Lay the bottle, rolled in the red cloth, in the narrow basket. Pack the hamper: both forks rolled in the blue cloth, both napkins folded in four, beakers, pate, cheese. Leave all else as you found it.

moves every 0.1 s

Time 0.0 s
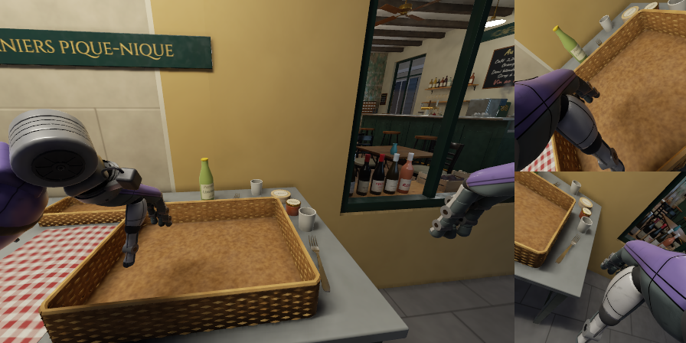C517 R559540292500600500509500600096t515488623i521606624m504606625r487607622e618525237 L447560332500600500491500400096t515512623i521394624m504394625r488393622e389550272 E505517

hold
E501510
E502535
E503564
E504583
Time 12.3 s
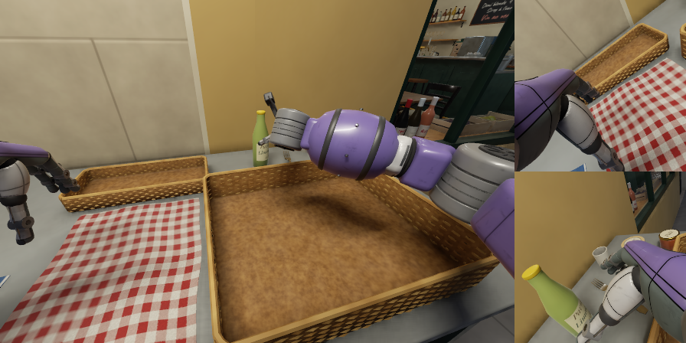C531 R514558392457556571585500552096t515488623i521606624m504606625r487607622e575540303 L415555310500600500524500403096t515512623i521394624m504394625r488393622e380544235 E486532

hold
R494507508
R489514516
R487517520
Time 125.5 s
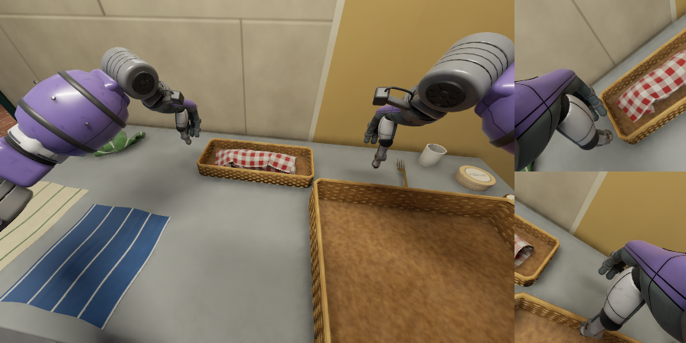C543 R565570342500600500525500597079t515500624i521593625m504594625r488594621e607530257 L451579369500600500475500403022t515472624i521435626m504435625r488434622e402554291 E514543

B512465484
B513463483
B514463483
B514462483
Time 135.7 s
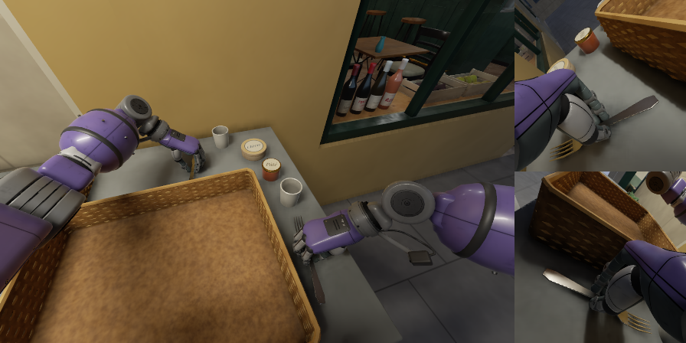C545 R527613291486599499401486491007t515533625i521555626m504555626r488555622e613551252 L446613361500600500401500489007t515466625i521444626m504444625r488444622e415562290 E506546

Rt501513496i499494498m500499499r500498499 Lt500498499i500504499m500501500r500501500
Rt502519494i499491497m500498498r500498499 Lt501491497i500506498m500500499r500501500
Rr500497499 Lt501485496i499508498m500501499r500502499
Rm500497498r500498499 Lt501483494i499510496m500503498
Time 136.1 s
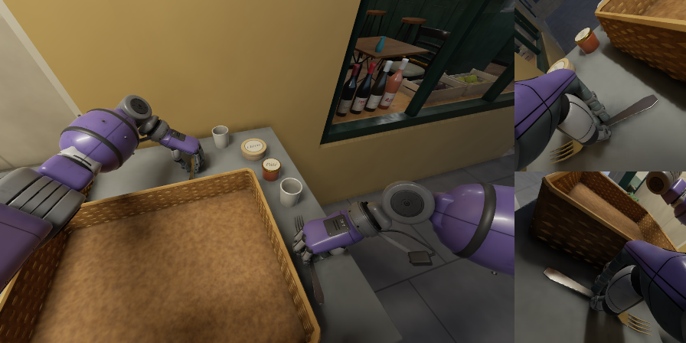C545 R527613291486599499401486491006t515534625i521555626m504555625r487554622e613551252 L446613361500600500401500489006t515466624i521445626m504445625r487445622e415562290 E506546

Rr501497499 Lt501484495r500503499
Rr501496499
Li499511496
hold
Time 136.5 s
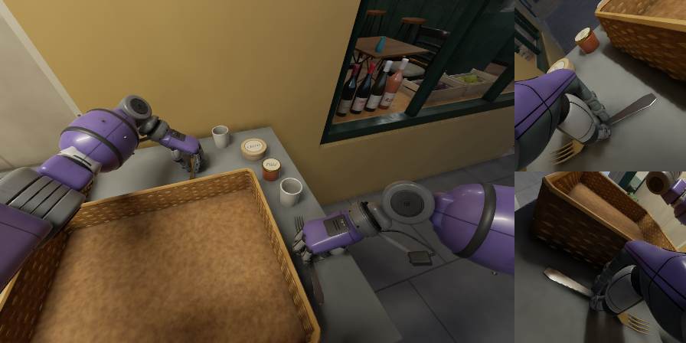C545 R527613291486599499401486491006t515534625i521555626m504555625r487554622e613551252 L446613361500600500401500489005t515465624i521445626m504445625r487446622e415562290 E506546

hold
R500499500 L500498500
R501496500 L500495500
R501494500 L500493500
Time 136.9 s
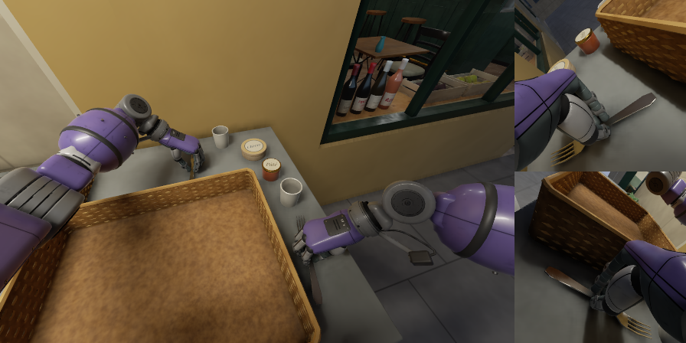C546 R527612291486599499401486491004t515536625i521555626m504555625r487553622e613551251 L446612361500600500401500489005t515465624i521445626m504445625r487447622e414562290 E506546

R501493500 L500492500
R501493501t501507498 L500492500
R501492501t501508497r500499499 L500492500r500501500
R501491500t501508497i499493497m500498500 L500491500m500501500
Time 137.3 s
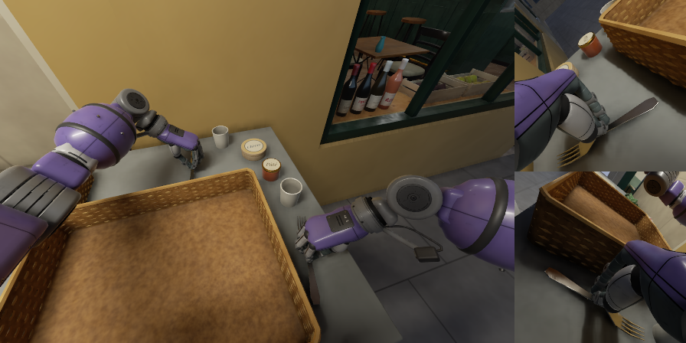C546 R528609291486599499401486491000t515543623i521552625m504553623r488550621e613549251 L446609361500600500401500489000t515458622i521449625m504448624r487448621e414561290 E506546

R501488500t501509497 L500488499t500501502i500501501m500502502e494493500
R502483501 L501483497
R502478501i500492497 L501479496t501499502
R503474501m500498499 L501475495t501498500i500503499
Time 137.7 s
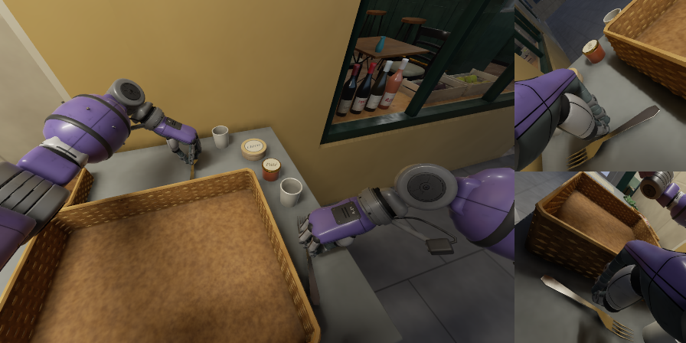C546 R528602291486599499401486491000t515544623i520552625m504552624r488549620e614547250 L446602360500600500401500489000t514460625i521449626m504449626r487449621e411558289 E506546

R503475501 L501475495t501496499m500501499
R502485500t501502499i500496498m500500501r500501501 L501484497
Rt501499500i500497499m500502501r500502501
Rt500499500i500498500
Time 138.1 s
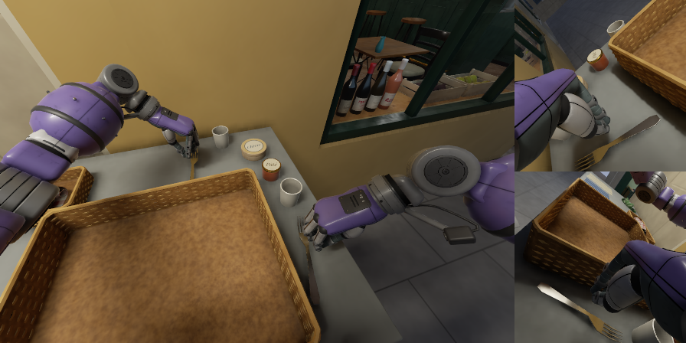C545 R529595292486599499401486491000t515543623i521552625m504552624r488550621e615544250 L446595359500600500401500489000t514460625i521450626m504450625r487449621e409557289 E506546

R500500500m500501500 L500500500i500502499
Ri499497499
Rt501504499i499496499m500499500
Rt501509497i499494497m500498499r500499500
Rt501502500i500498499m501500500r499500500
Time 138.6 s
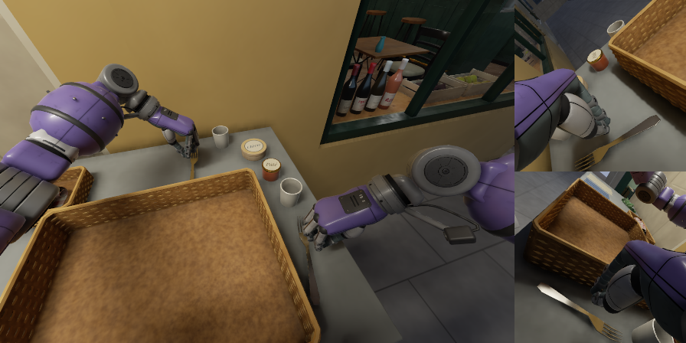C545 R529595291486599499401486491000t515542623i521551625m504552624r488551621e615544250 L446595359500600500401500489000t514460625i521451625m504450625r487449621e409557289 E506546

Rm500501500 Lt501497499i500497501m500501500
Lt500509501i500487503m501507493r501504497
Lt501521503i499467504m502513475r503514483
Rr501499500 Lt498540501i496451500m502509459r503516462
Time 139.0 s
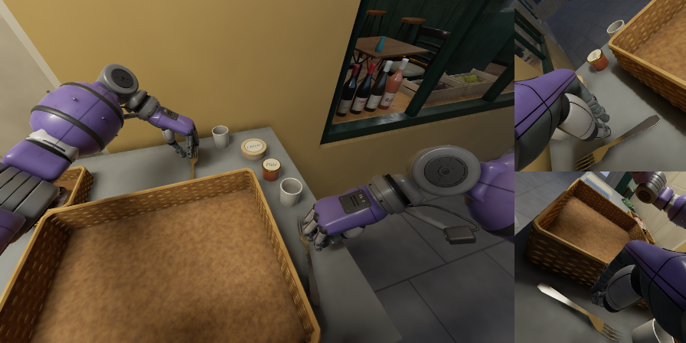C545 R529595291486599499401486491000t515541624i521552625m504553624r487551621e615544250 L446595359500600500401500489000t514465625i521445627m505455620r488452619e409557289 E506546

Lt501543497i495456496m501500463r502506454
Lr500497466
Li498490497
Lm500498497r499497495
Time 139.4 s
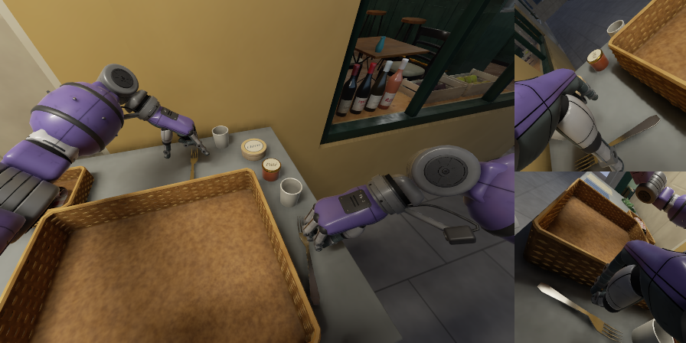C545 R529595291486599499401486491000t515541624i521552625m504553624r488550621e615544250 L446595359500600500401500489068t515510624i516396624m506459578r490461568e409557289 E506546

Lm500498497
Rt501500500i500501500m500499500
Rt500489502i500514503m501493493r500497497
Rt500473504i498532504m502486476r502487483
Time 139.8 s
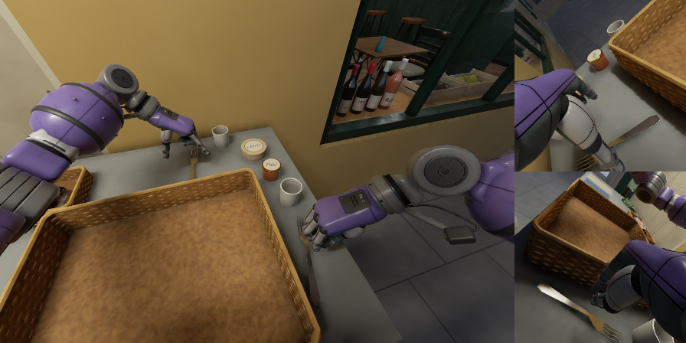C546 R529595291486599499401486491000t515539624i521556626m504550623r488549621e615544250 L446595359500600500401500489071t515512623i516395624m506457575r490459566e409557289 E506546

Rt500456501i496542500m502490460r503484462
Rt501463499i496537496m501498463r502494454
Rt501473496i496523495r500504466
Rt500486497m500502493
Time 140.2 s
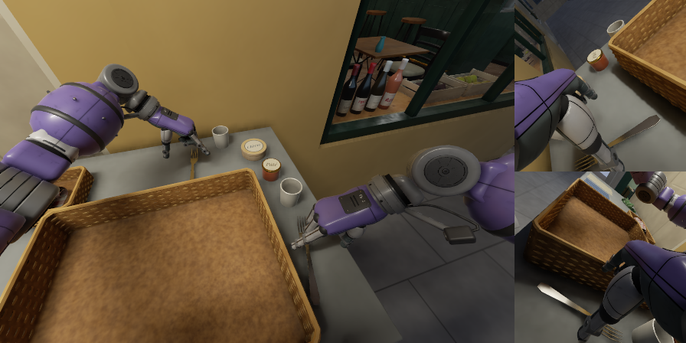C546 R529595291486599499401486491066t516492624i516604624m506542578r490539569e615544250 L446595359500600500401500489071t515512623i516395624m506457575r490459566e409557289 E506546

Rm500502496r499503495
hold
Rt500509501i500494501r500500499 Lt500491501i500505501
Rt500515501i500489501 Lt500485501i500511501
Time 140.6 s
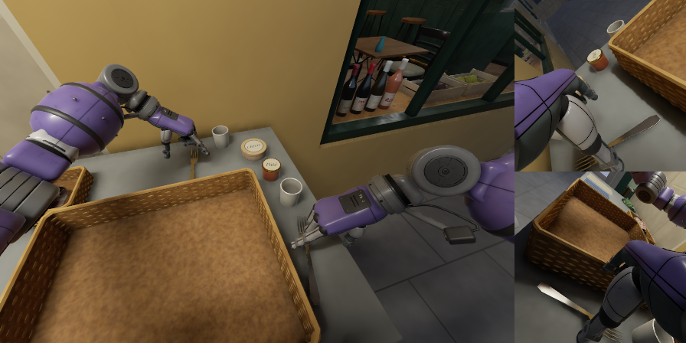C546 R529595291486599499401486491063t515493624i516600626m506544575r490540566e615544250 L446595359500600500401500489064t515506624i516398625m506457575r490459566e409557289 E506546

Rt500514499i500488501 Lt500486499i500512501
Rt500511493i500492498 Lt499489494i499513495
Rt500512486i499491490 Lt500489487i500513487
Rt500511485i500488483 Lt501489484i501513483
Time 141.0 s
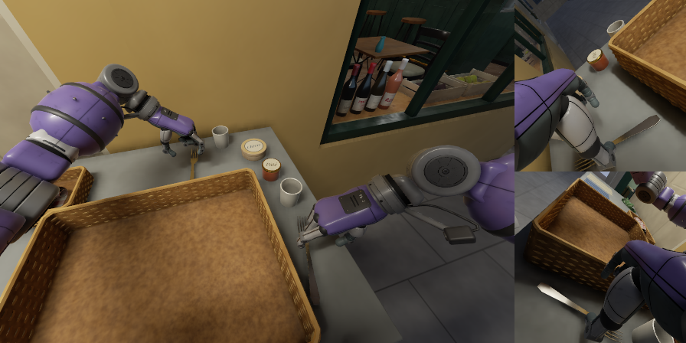C546 R529595291486599499401486491041t516509617i515587623m506544575r490540566e615544250 L446595359500600500401500489039t515491618i515416620m506457575r490459566e409557289 E506546

Rt501510489i501490485 Lt501491488i501510488
Rt501512495i501491492 Lt501489494i501510495
Rt501510498i501490497 Lt501490498i501509499
Rt501510499i501490499 Lt501492500i501502500
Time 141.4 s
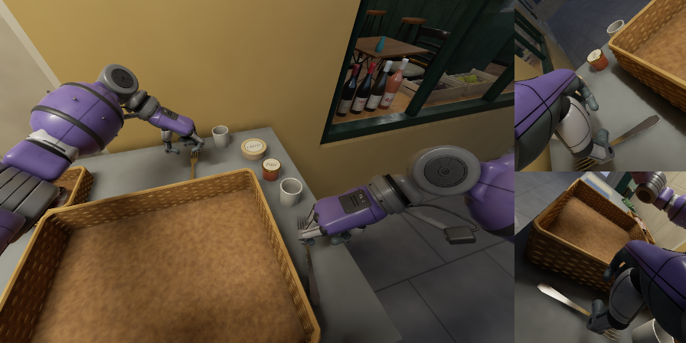C546 R529595291486599499401486491020t517523607i516573608m506544575r490540566e615544250 L446595359500600500401500489019t517477607i517429608m506457575r490459566e409557289 E506546

Rt500499500i500499499 Lt500500499i500501499m500500498r500500499
Rt500498499i500499499m500500497r500500498 Lt499505500i500502500m500500499r501500500
Rt500496500i501496500m500500499r500500501 Lt500499500i500505500
Rt500502500i500496501m500500501r500500501 Lm500500501r500500501
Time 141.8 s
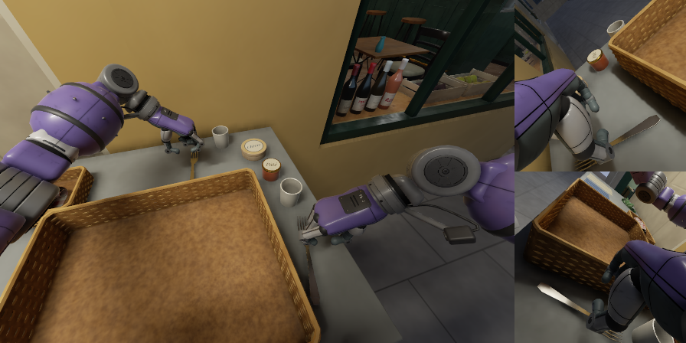C546 R529595291486599499401486491017t517524606i517568607m506544573r490540565e615544250 L446595359500600500401500489018t517478606i517432608m506457574r490459566e409557289 E506546

Rt500504501i500497501r500500501 Li501503500
Rm500500501 Lt500496500i500502500
Rt500501500
Rt500501499i500496499m500500499r500500499 Lt500500499i500501500r500500499
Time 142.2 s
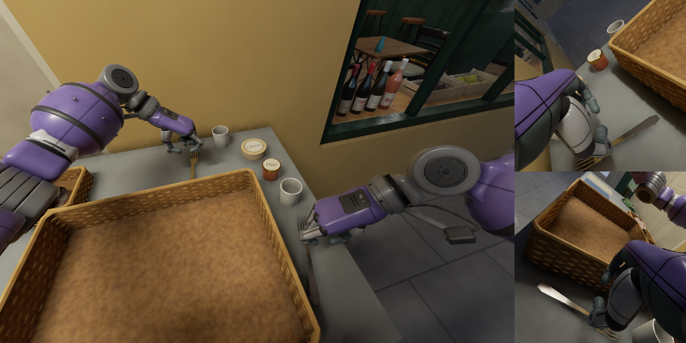C546 R529595291486599499401486491012t517528607i517565608m506543574r490540566e615544250 L446595359500600500401500489011t517472607i517435608m506457574r490459566e409557289 E506546

Ri500499500m500501500r500500499 Lt501499499i501504499m500500498r500500497
Ri500498499m500501500 Lt500501500i500501500m500499500r500501500
R500503500t501501500i500501500m500500501r500500501 L500503501t500498500i500502499m500500499r500501500
R499509500500500498500r500500501 L499509502500499500500i499498500m500500501r500500501
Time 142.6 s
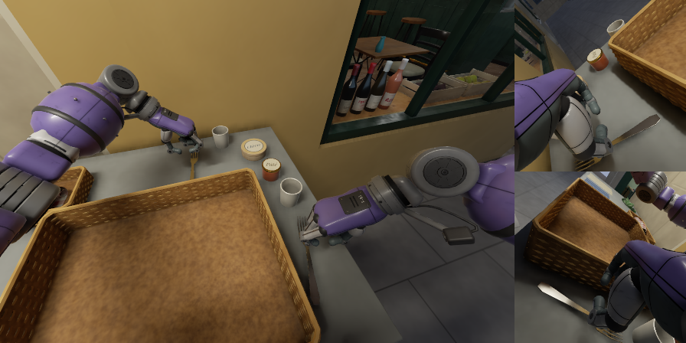C545 R529595291486599499401486491010t517529606i518564608m506544574r490540566e615544250 L446595359500600500401500489010t517472606i518437607m506456573r490460566e409557289 E506546

R498513500 L498513503500498500500t500499500
R497514501500500498500 L498514504500498500500
R498514501501500497500 L499514504500498500500
R498514500501500497500 L499514504
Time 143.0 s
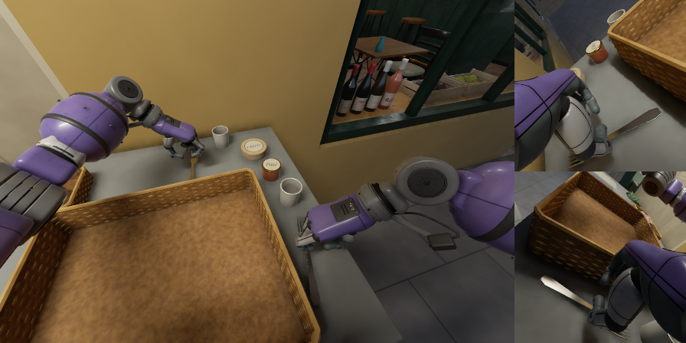C546 R528601292489599499401489491010t518529606i518565608m506543575r490540566e614547252 L446601360500600500401500486009t517471606i518435607m506457574r490460566e410559289 E506546

R498514500500500498500 L498514504500498500500
R498514500500500498500 L498514503
R498511500500500498500 L499511502
R499505500 L500505501
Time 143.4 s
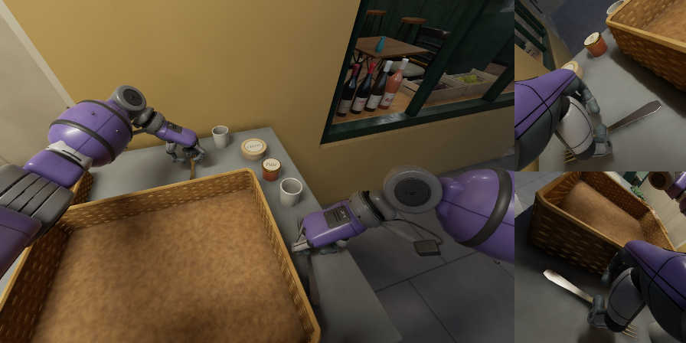C546 R528607292493600499401493491010t518529606i518565608m506543575r490540566e612549253 L445607362501600500401501485009t517471606i518435607m506457574r490460566e412560289 E506546

L500501501500499501500
hold
hold
R499505500500500499500 L500505500
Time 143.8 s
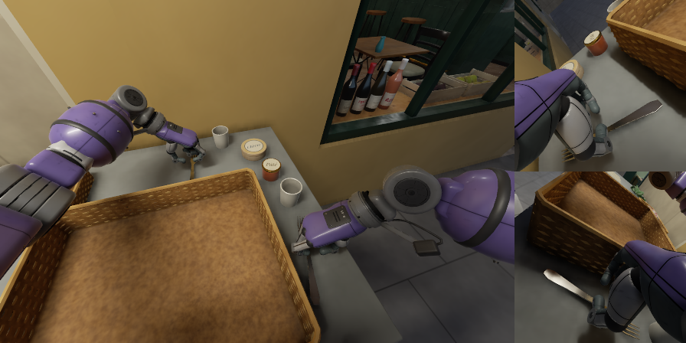C545 R528607292493600499401493491010t518529606i518565608m506543575r490540566e612549253 L445607362500600500401500484009t517471606i518435607m506457574r490460566e412560290 E506546

R498510500500500498500 L499510500
R497512501 L500513501
R498512501501500498500 L500512501
R498512501 L500512501
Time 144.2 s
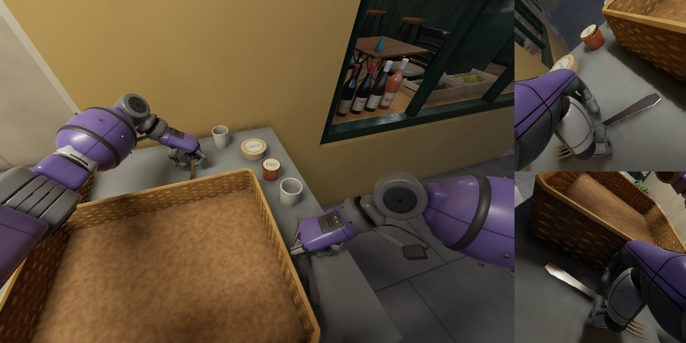C546 R527612292496600500401495491010t518529606i518565608m506543575r490540566e611551255 L445612362500600500401500484009t517471606i518435607m506457574r490460566e414562290 E506546

R497511500500500499500 L500511501
R498510500 L500509500
R500507500500500499500e499499502 L500507500
R500505500 L500506500
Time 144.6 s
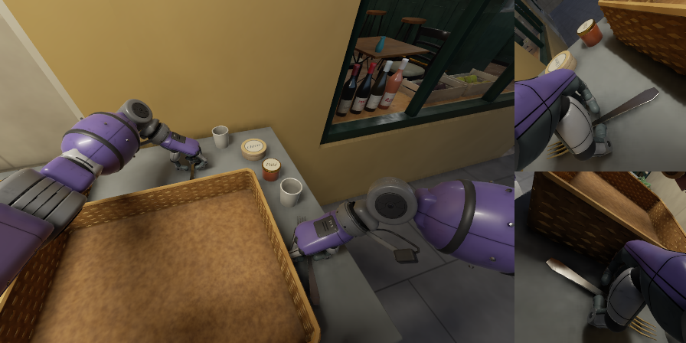C546 R526616292497600500400497491010t518529606i518565608m506543575r490540566e610552256 L445616363500600500401500484009t517471606i518435607m506457574r490460566e415563290 E506546

R499505500 L500506500
R499506499 L500505500
R500505500 L500504500
L500503500
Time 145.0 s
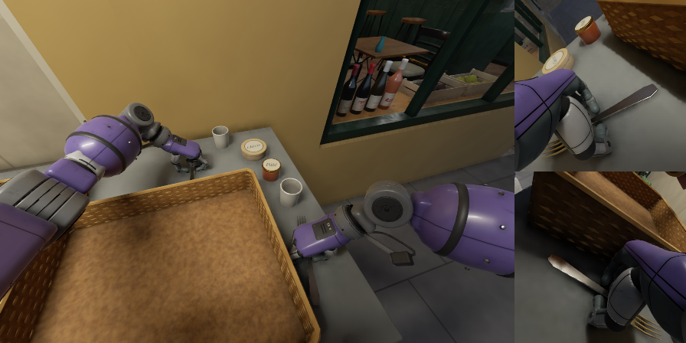C545 R526618292497600500400497491010t518529606i518565608m506543575r490540566e609553256 L445618362500600500401500484009t517471606i518435607m506457574r490460566e416563290 E506546

R500501500
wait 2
R500502500t499500501 L500501500
Rt499502501i500497501 L500502500t500498500i500502500
R500503500t499505500i500495500 Lt500495500i500504500
Li500504501
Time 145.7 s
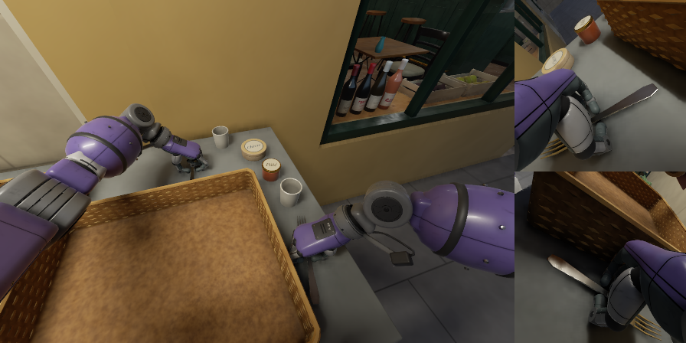C545 R526618292497600500400497491005t517532606i518561607m506543574r490540566e609553256 L445619363500600500401500484005t517468606i518437607m506457574r490460566e416564290 E506546

Rt500503500i500495500 Li500504501
Ri500496501 Li500504500
Rt500501501i500496501 L499502500500500500500t500499500i500505500
Rt500502501i500496501 Lt500498500i500505500
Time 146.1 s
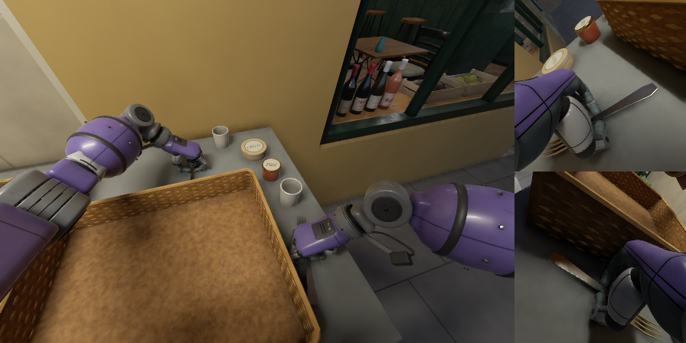C545 R526618292497600500400497491001t517534606i518558608m506543574r490540566e609553256 L445619363500600500401500484001t517465606i518442607m506457574r490460566e416564290 E506546

Ri500495500 Lt500498500
Rt500500499i500499499m500500499r500500499 Lt500501500i500501500
Rt501502498i501498498m500500497r500500497 Lt501499499i501502499m500500499r500500499
Lt501498498i501503498m500500497r500500497
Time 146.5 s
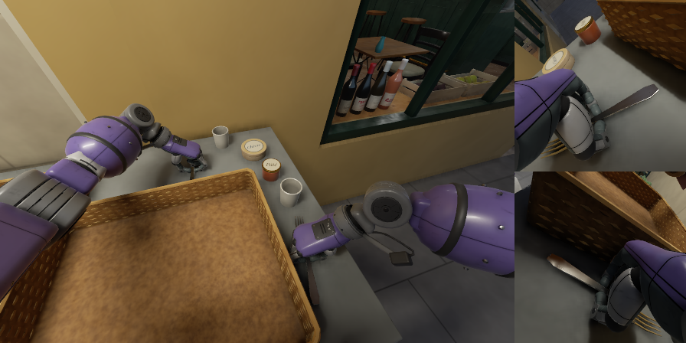C545 R526619292497600500400497491000t517535605i519557607m506543573r490540565e609553256 L445619363500600500401500484001t517465606i519443607m506457574r490460566e416564290 E506546

Rt501503499i501497499m500500497r500500497 Lt501496498
Ri500497500m500500497r500500497 Li500503499m500500497r500500497
Lt500497499m500500497r500500497
Rm500500497r500500497 Lm500500497
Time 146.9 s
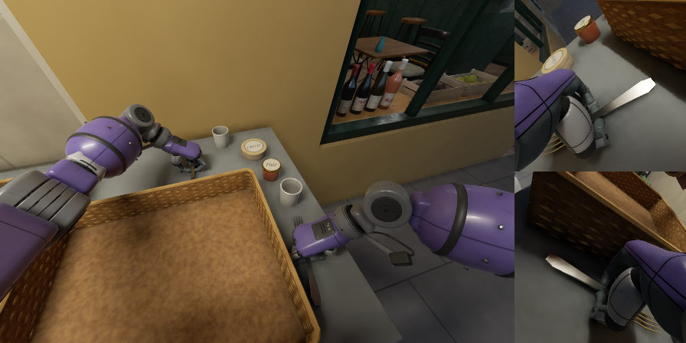C545 R526619292497600500400497491000t518535605i519556607m506543569r490540561e609553256 L445619363500600500401500484000t518462605i519445606m506457569r490460561e416564290 E506546

Li500502500m500500497r500500497
Rm500500497r500501498 Lt500499500m500500497r500499498
R501501500 Lm500500497r500499498
R501498500t500502500i500498500m500501498r500501499 L500497500t500499500i500502500m500499498
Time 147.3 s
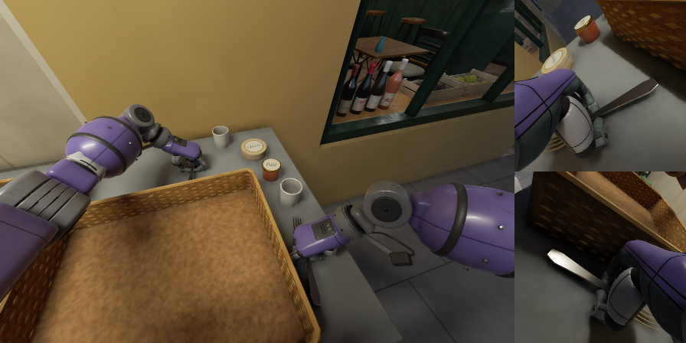C545 R526619292497600500400497491000t518537605i519554606m506544566r490541559e609553256 L445619362500600500401500484000t518461605i519447606m506457566r490459559e416564290 E506546

R502494500t500502500i500498500m500501498r500501499 L500493500t500498500r500499499
R501491500r500501499 L500490501
R501490500t500502500i500498500 L500490500i500502500r500499499
R501490501 L500490500t500498500
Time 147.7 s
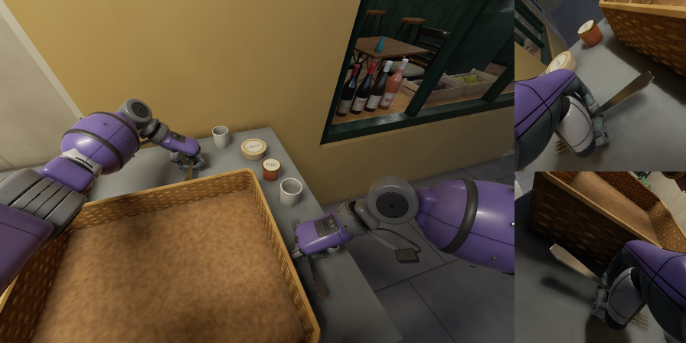C546 R526615292497600500400497491000t518539605i519552607m506544564r490542558e610552256 L445615362500600500401500484000t518461605i519448607m506456565r490458557e415563290 E506546

R501491501t500502500i500498500 L500491500t500498499
R500491500i500497499 L500491500t500497499i500502499
R500490500t500502499 L500491500
R501490500t500503499 L500490500
